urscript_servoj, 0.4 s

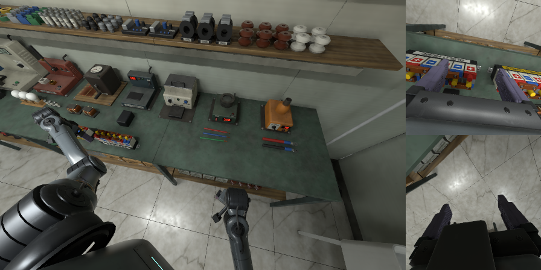R joints 0 6 -44 114 13 -111 32, 321 -24 1022, 0 0 -100, 0 -100 0, 94. L joints 4 38 83 62 5 -100 -63, 92 841 1052, 0 1 -100, -43 90 1, 94. Torso joints 632. Base. Camera 213 41 1749, 40 31 -86, 60 -80 0
servoj([0.0047, 0.1030, -0.7686, 1.9901, 0.2220, -1.9303, 0.5628]) # right
rq_move(0) # right
servoj([0.0675, 0.6678, 1.4399, 1.0765, 0.0854, -1.7403, -1.1057]) # left
rq_move(1) # left
set_torso([0.632])
set_base([0.000, 0.000, 0.0000])

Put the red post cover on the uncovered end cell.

servoj([-0.0125, 0.5883, 1.5628, 1.2768, 0.0580, -1.8631, -1.1730]) # left
